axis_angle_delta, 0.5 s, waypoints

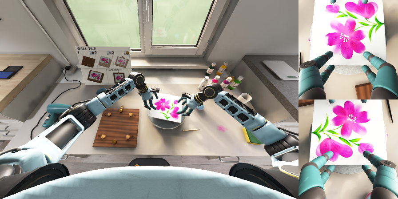R 453 -208 87, 10 43 -90, 98 -22 0, 69, tips 19 -43 131, 19 42 131, -19 43 131, -19 -43 131. L 493 -29 87, -10 -43 -90, -98 22 0, 70, tips 19 43 131, 19 -43 131, -19 -43 131, -19 43 131. Base. Head 0 55. Camera 127 -2 653, 57 0 -82, 0 -100 0

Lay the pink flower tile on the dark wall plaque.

right position: 0.1 1.0 2.7; rotation: 0.98 -0.21 -0.03 1.5; gripper: 6.9; thumb: 0.0 -0.1 0.0; index: 0.0 0.0 0.0; middle: 0.0 0.1 0.1; ring: 0.0 0.0 0.0
left position: -0.3 -1.0 2.8; rotation: -0.97 0.25 0.06 1.4; gripper: 7.0; thumb: 0.0 0.0 0.0; index: 0.0 0.0 0.0; middle: 0.0 -0.1 0.0; ring: 0.0 0.0 0.0
base: 0.0 0.0 0.0
head: 0.1 -0.1
